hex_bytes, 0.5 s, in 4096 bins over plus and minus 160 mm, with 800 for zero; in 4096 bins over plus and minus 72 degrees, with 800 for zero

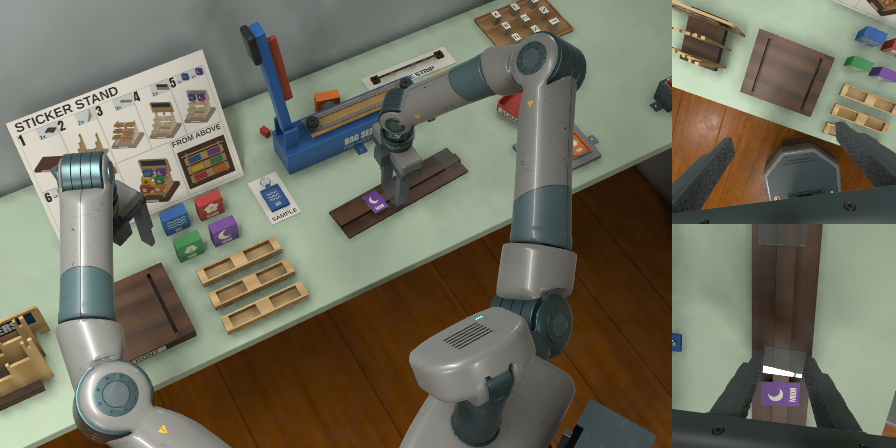R 108 1661 1193, 0 100 0, 46 0 -89, 51. L -380 1376 829, 0 100 0, 55 0 83, 128. Base. Camera 1692, -1 83 55, 100 1 0

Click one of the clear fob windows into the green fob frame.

8ED82F6507FC7FF8009FB800800800800800800000800800800
